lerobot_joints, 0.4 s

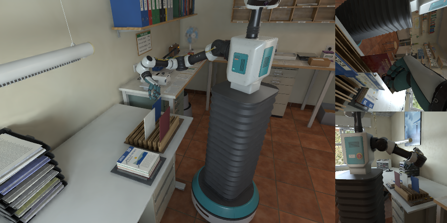R joints 15 62 94 112 -94 -121, 417 -380 320, 48 32 -82, -54 84 2, 14, tips 15 32 124, 21 61 125, 5 61 125, -13 62 122, -28 63 109. Torso joints 439. Base. Camera 1000 559 864, -51 -69 -51, -79 61 -4
{"j1.pos": 14.7, "j2.pos": 62.1, "j3.pos": 94.4, "j4.pos": 112.4, "j5.pos": -94.4, "j6.pos": -120.6, "grip.pos": 14, "thumb_x.pos": 14.7, "thumb_y.pos": 32.4, "thumb_z.pos": 124.3, "index_x.pos": 21.4, "index_y.pos": 61.1, "index_z.pos": 125.4, "middle_x.pos": 4.5, "middle_y.pos": 61.5, "middle_z.pos": 124.8, "ring_x.pos": -12.5, "ring_y.pos": 61.7, "ring_z.pos": 122.1, "little_x.pos": -27.8, "little_y.pos": 63.3, "little_z.pos": 109.0, "t1.pos": 439.1, "forward.pos": 0.0, "left.pos": 0.0, "turn_left.pos": 0.0}

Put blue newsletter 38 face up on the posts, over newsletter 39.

{"j1.pos": 16.9, "j2.pos": 52.3, "j3.pos": 84.5, "j4.pos": 104.5, "j5.pos": -100.8, "j6.pos": -127.6, "grip.pos": 15, "thumb_x.pos": 14.9, "thumb_y.pos": 32.4, "thumb_z.pos": 124.3, "index_x.pos": 21.3, "index_y.pos": 61.0, "index_z.pos": 124.9, "middle_x.pos": 4.5, "middle_y.pos": 61.4, "middle_z.pos": 124.8, "ring_x.pos": -12.6, "ring_y.pos": 61.6, "ring_z.pos": 122.1, "little_x.pos": -27.5, "little_y.pos": 62.9, "little_z.pos": 109.6, "t1.pos": 439.1, "forward.pos": -0.1, "left.pos": 0.0, "turn_left.pos": 0.0}
